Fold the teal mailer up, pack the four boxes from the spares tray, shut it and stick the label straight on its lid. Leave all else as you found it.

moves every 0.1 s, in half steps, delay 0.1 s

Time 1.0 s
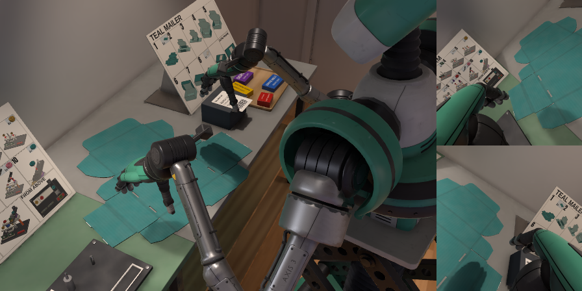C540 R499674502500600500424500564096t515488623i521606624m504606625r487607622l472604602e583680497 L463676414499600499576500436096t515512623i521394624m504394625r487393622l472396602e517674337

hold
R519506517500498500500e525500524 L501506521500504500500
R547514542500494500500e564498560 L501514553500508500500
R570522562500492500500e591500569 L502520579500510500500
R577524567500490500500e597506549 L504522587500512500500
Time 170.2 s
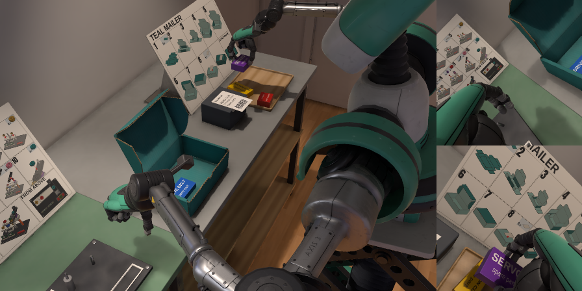C540 R517691587500600501411499545042t516517624i524575626m507574625r490541558l479540552e620636552 L454689407500600500575500434056t515488625i523417625m506418625r491460565l478461559e518632320

R486494384
R487494386r499501499l500501499
R485492387
R485492387e484498504
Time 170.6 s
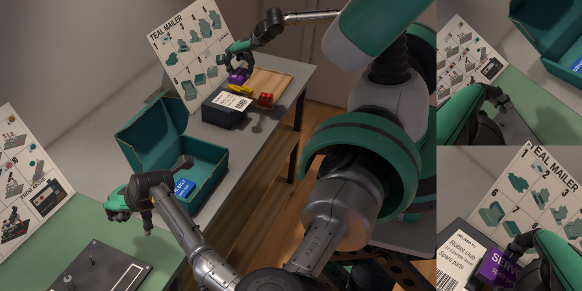C540 R515690563500600501411500546042t516517624i524575626m507574625r490542556l478542551e623636552 L454689407500600500575500434056t515488625i523417625m506418625r491460565l478461559e518632320

R485494387e476496506
R485492387e467504506
R485494387
R485492387
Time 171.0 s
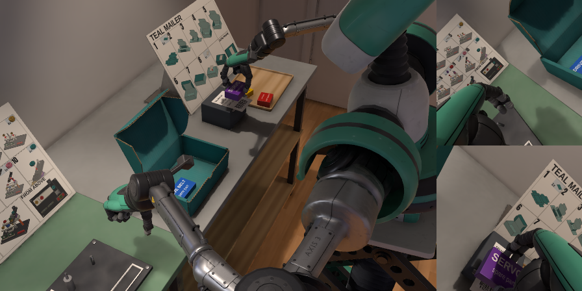C540 R512688540500600501411499546042t516517624i524575626m507574625r490542556l478542551e618636553 L454689407500600500575500434056t515488625i523417625m506418625r491460565l478461559e518632320

R483496387
R479500387
R472506388e412518495
R465512392e402518487
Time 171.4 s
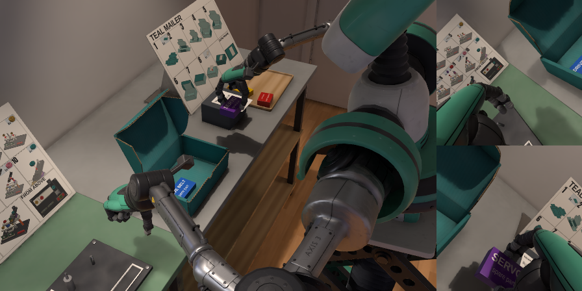C540 R508688516500600501411500546042t516517624i524575626m507574625r490542556l478542551e605640553 L454689407500600500575500434056t515488625i523417625m506418625r491460565l478461559e518632320

R462514394500498500500e396522477
R462516394e395526466
R458518400e397524456
R451520408e406522451
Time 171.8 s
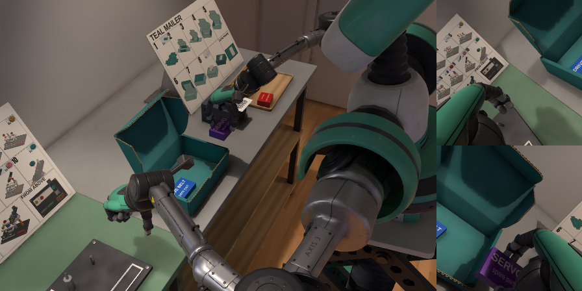C540 R501691494500600501411500545042t516517624i524575626m507574625r490542556l478542551e583645548 L454689407500600500575500434056t515488625i523417625m506418625r491460565l478461559e518632320

R437530433e418522450
R416540462e433520451
R427552488e457522464
R460558500e486524480
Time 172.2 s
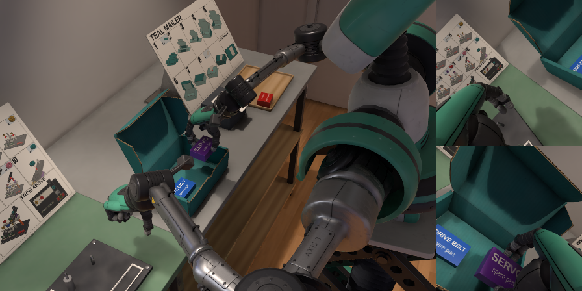C540 R486698482501600501411500545042t516517624i524575626m507574625r490542556l478542551e566649538 L454689407500600500575500434056t515488625i523417625m506418625r491460565l478461559e518632320

R489566505e503528492
R496568506e506526495
R497558504
R498540501
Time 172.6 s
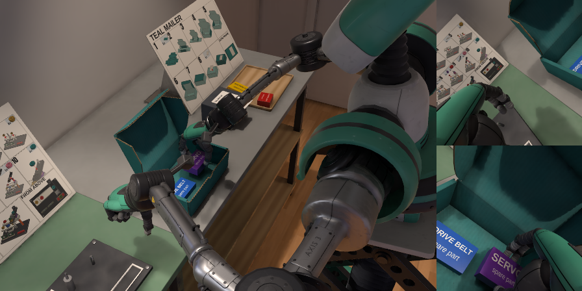C540 R483712483501600500411500545042t516517624i524575626m507574625r490542556l478542551e564654534 L454689407500600500575500434056t515488625i523417625m506418625r491460565l478461559e518632320

R500528500
R503526501
R503518501
R501508502
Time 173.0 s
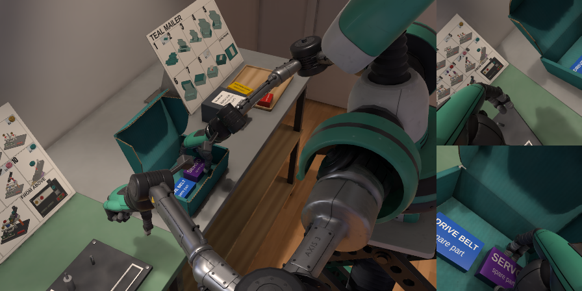C540 R483718483500600501411500545042t516517624i524575626m507574625r490542556l478542551e564658533 L454689407500600500575500434056t515488625i523417625m506418625r491460565l478461559e518632320

hold
hold
R500500500
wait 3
R500498500
hold
hold
R500500500
